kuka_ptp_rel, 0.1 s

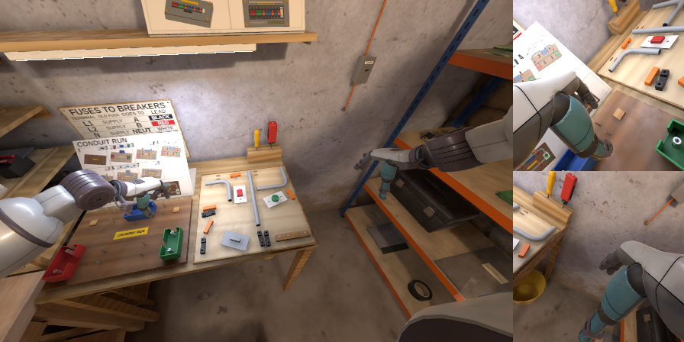R joints -2 130 -25 128 22 -15 104, 500 -481 1064, 0 0 -100, 100 0 0, 119, tips 21 -14 152, 30 130 154, 6 130 155. L joints 37 70 -40 120 55 -53 21, 578 319 954, 1 1 -100, -91 42 0, 47, tips 21 -12 153, 22 -104 154, 8 -54 93. Torso joints 545. Base. Head -8 45. Camera 140 -11 1526, 70 -10 -71, -14 -99 0

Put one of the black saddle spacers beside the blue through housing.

L: PTP_REL {A1 1.18, A2 -0.92, A3 -0.73, A4 -0.52, A5 3.23, A6 -0.30, A7 -4.97}
L: GRIP(32.6)
L: SET_thumb({thumb_x 1.0, thumb_y -13.6, thumb_z -1.0})
L: SET_index({index_x 1.0, index_y 12.3, index_z -1.0})
L: SET_middle({middle_x 0.2, middle_y -0.1, middle_z -3.0})
